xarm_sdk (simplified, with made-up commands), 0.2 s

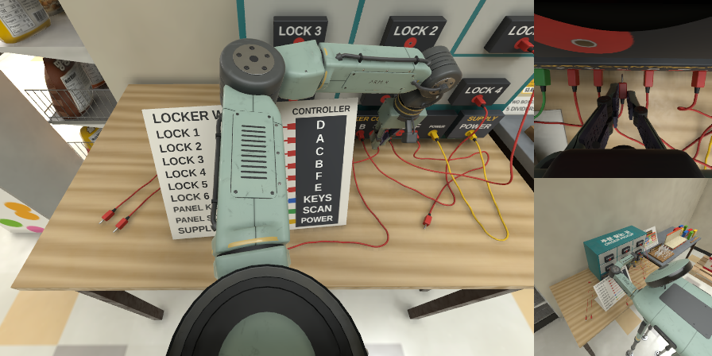R 733 -319 67, 25 1 -97, 1 -100 -1, 12. Base. Head 0 53. Camera 230 0 561, 60 0 -80, 0 -100 0
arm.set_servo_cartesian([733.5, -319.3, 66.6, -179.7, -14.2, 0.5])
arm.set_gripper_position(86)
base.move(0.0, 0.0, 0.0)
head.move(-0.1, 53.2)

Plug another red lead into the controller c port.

arm.set_servo_cartesian([734.0, -319.9, 67.1, -179.7, -14.2, 0.5])
arm.set_gripper_position(0)
